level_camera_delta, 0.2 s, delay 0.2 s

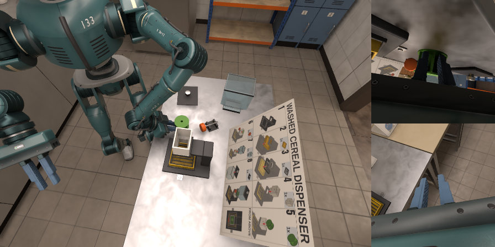R -344 450 98, 33 67 -67, -90 0 -44, 20. L -49 687 394, 67 69 27, -37 0 93, 18. Base. Camera 708, 0 86 51, 100 0 0

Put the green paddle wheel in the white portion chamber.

L500499500500500500482 B500500500
